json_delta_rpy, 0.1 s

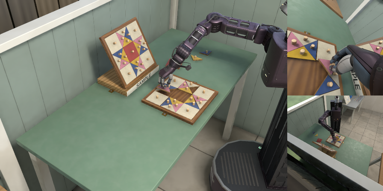R 603 -20 62, 0 0 -100, 89 46 0, 5, tips 13 29 105, 20 45 105, 5 47 106, -8 35 49, -18 34 45. Base. Camera 612 1253 1011, 7 -78 -63, -100 -9 1

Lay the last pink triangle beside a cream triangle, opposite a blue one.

{"arm": {"position": {"x": 0.5, "y": 0.1, "z": -2.5}, "grip": 0.01}}
